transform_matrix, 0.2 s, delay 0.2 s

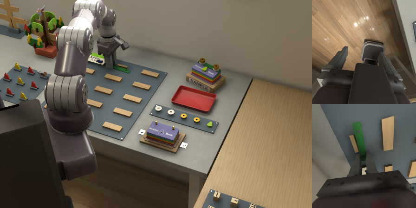R 532 -432 12, 1 0 -100, -67 75 0, 18. L 451 236 100, 0 0 -100, 0 -100 0, 94. Base. Camera -987 -96 1235, 69 -24 -69, -35 -94 -3
right matrix: -0.745 -0.667 0.008 0.532 -0.667 0.745 0.003 -0.432 -0.008 -0.003 -1.000 0.012; gripper: 0.018
left matrix: 1.000 0.000 -0.002 0.451 0.000 -1.000 0.001 0.236 -0.002 -0.001 -1.000 0.100; gripper: 0.094
base: 0.000 0.000 0.000

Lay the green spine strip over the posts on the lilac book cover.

right matrix: -0.745 -0.667 0.010 0.506 -0.667 0.745 0.002 -0.434 -0.009 -0.005 -1.000 0.050; gripper: 0.012
left matrix: 1.000 0.000 -0.001 0.451 0.000 -1.000 0.001 0.236 -0.001 -0.001 -1.000 0.100
